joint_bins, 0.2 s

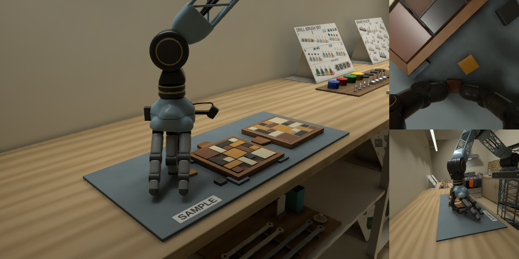R joints 5 55 26 87 -30 45 -85, 797 164 18, 0 1 -100, -47 88 1, 14, tips 0 -20 158, 30 124 157, 0 17 161, -30 125 157. Torso joints 556. Camera 378 738 376, 50 -79 -35, -85 -52 -3

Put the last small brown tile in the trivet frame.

128 128 128 128 128 128 128 22 128 126 128 128 125 131 128 130 127 128 124 132 128
